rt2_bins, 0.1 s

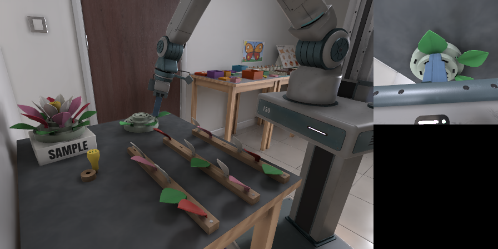R 531 -226 834, 23 -7 -97, 27 96 -1, 0. Base. Camera 700 497 1080, -35 -86 -37, -93 36 2

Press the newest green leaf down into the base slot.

0 129 128 126 128 128 128 255 128 128 128
